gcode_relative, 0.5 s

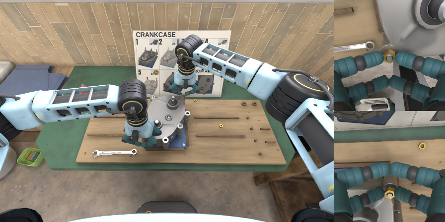R 573 -69 104, 8 0 -100, -4 -100 0, 0, tips 19 -6 110, 19 7 109, -19 14 109, -19 -14 109. L 343 84 104, -9 1 -100, -13 -99 0, 11, tips 19 14 109, 19 -14 109, -19 -7 109, -19 7 109. Base. Head 0 55. Camera 126 0 606, 57 0 -82, 0 -100 0

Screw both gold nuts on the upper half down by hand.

T1 G91 G1 X-13.4 Y-14.9 Z0.2 A0.2 B0.2 C-57.5 S0.0
T1 M100 (thumb) 0.0 1.8 -3.4
T1 M100 (index) 0.0 -4.2 -5.3
T1 M100 (middle) 0.0 -10.1 -4.7
T1 M100 (ring) 0.0 9.3 -4.9
T2 G91 G1 X13.1 Y13.4 Z-0.1 A0.0 B-0.1 C-57.1 S0.0
T2 M100 (thumb) 0.0 -2.9 -1.6
T2 M100 (index) 0.0 5.1 -2.7
T2 M100 (middle) 0.0 3.0 -2.0
T2 M100 (ring) 0.0 -2.9 -1.7
